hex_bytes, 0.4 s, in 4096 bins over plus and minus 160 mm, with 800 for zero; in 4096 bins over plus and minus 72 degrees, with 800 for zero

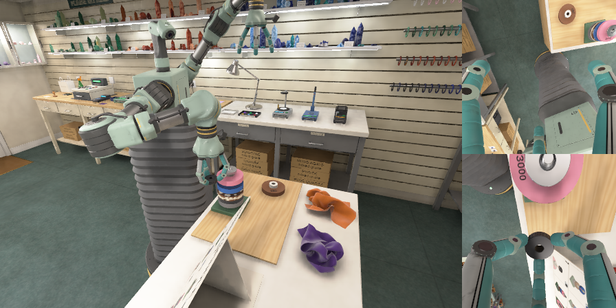R -81 405 655, 0 100 0, 50 1 -86, 37, tips 0 -26 147, 24 13 146, -22 13 146. L 103 47 1089, 0 100 0, -8 0 -100, 142, tips 0 82 147, 71 -41 147, -71 -41 147. Base. Camera 604, -1 44 90, 100 3 0

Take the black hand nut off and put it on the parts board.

7138789D28007F69C5D8E8008008007FF80F8037F17FA7F9800800800800800800000800800800800800800800800800800800800
